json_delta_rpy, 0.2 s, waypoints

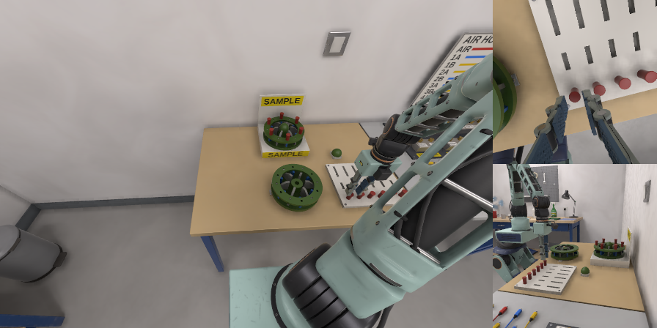R 347 -289 875, 0 -1 -100, -1 -100 1, 27. Base. Camera -3 130 1462, 65 -4 -76, -6 -100 0

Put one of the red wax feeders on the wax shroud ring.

{"arm": {"position": {"x": 0.5, "y": 0.1, "z": -18.5}, "rotation": {"roll": 0.1, "pitch": 0.0, "yaw": 0.0}}, "base": {"forward": -0.1, "left": -0.1, "turn_left": 0.0}}
